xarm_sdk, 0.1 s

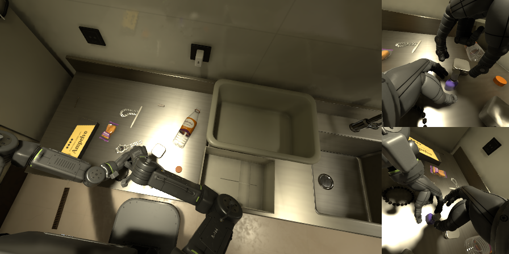R 386 -4 886, 0 0 -100, 77 63 0, 46, tips 12 10 104, 20 68 106, 5 69 105, -8 34 55, -18 33 50. L 385 3 821, 3 -75 -66, -99 -9 6, 50, tips 13 -8 105, 20 -71 106, 6 -70 105, -8 -34 55, -18 -33 49. Base. Camera 248 -212 1666, 38 2 -92, 16 -99 5
right.set_servo_cartesian([385.7, -4.1, 885.7, 179.8, 0.2, 129.3])
right.set_gripper_position(482)
right.move_thumb(12.3, 10.3, 104.4)
right.move_index(19.5, 68.4, 105.6)
right.move_middle(5.2, 68.7, 105.0)
right.move_ring(-8.0, 33.9, 55.2)
right.move_little(-18.3, 33.3, 49.6)
left.set_servo_cartesian([385.1, 3.5, 820.8, 175.0, -48.3, -80.9])
left.set_gripper_position(528)
left.move_thumb(12.5, -7.9, 104.6)
left.move_index(19.6, -70.7, 105.8)
left.move_middle(5.6, -70.4, 105.4)
left.move_ring(-8.3, -34.0, 55.3)
left.move_little(-18.2, -33.4, 49.4)
base.move(0.0, 0.0, 0.0)

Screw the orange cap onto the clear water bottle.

right.set_servo_cartesian([385.3, -3.9, 914.1, 179.9, 0.2, 141.3])
right.set_gripper_position(483)
right.move_thumb(12.5, 9.7, 104.2)
right.move_middle(5.2, 68.9, 105.0)
right.move_ring(-8.1, 33.9, 54.4)
right.move_little(-18.1, 33.3, 49.0)
left.set_servo_cartesian([385.0, 11.9, 828.4, 176.2, -49.6, -82.3])
left.move_thumb(12.6, -7.9, 104.8)
left.move_index(19.5, -70.3, 105.8)
left.move_middle(5.6, -70.5, 105.3)
left.move_ring(-8.4, -34.0, 54.8)
left.move_little(-17.8, -33.5, 49.2)
base.move(0.0, 0.1, 0.0)
